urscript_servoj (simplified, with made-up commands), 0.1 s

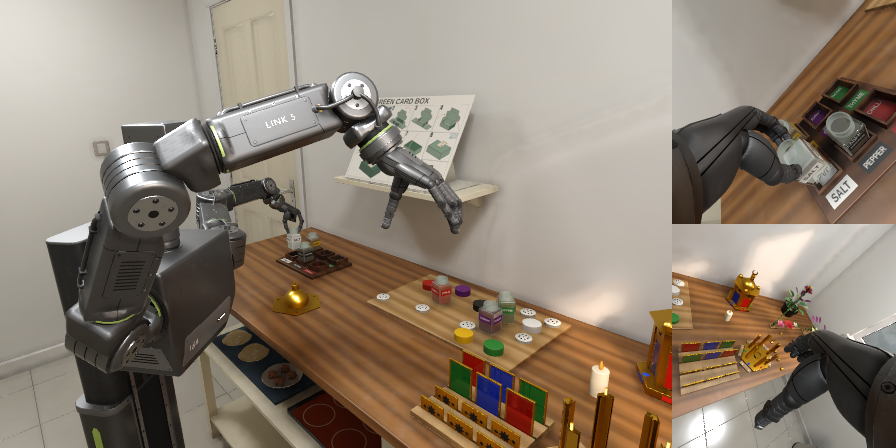R joints 151 15 -130 65 126 -73 36, 567 -106 1299, 0 0 -100, 100 0 0, 81, tips 13 -10 103, 18 89 104, 3 90 105, -11 90 102, -24 88 86. L joints 78 130 -87 58 122 -58 -37, 45 807 990, 1 0 -100, -75 -66 0, 30, tips 13 -16 104, 20 -58 105, 6 -58 105, -9 -35 47, -18 -35 42. Torso joints 672. Base. Camera 597 -741 1491, -23 93 -29, 97 22 -5
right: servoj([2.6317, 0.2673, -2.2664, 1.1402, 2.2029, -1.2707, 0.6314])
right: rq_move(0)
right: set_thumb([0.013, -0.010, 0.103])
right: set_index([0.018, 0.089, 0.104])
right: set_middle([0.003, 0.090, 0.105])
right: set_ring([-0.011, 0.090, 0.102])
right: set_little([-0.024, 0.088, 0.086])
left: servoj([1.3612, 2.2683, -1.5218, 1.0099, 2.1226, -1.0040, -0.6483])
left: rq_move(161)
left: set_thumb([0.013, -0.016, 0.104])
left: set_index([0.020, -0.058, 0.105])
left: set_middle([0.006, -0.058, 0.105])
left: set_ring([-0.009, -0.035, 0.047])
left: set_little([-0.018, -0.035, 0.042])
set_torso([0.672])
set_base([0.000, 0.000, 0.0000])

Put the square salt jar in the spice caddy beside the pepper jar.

right: servoj([2.6321, 0.2686, -2.2669, 1.1421, 2.2023, -1.2699, 0.6317])
left: servoj([1.3907, 2.2696, -1.5587, 1.0171, 2.1145, -0.9820, -0.6553])
left: rq_move(209)
left: set_thumb([0.014, -0.030, 0.101])
left: set_index([0.019, -0.051, 0.103])
left: set_middle([0.005, -0.049, 0.102])
set_base([0.000, 0.000, 0.0001])
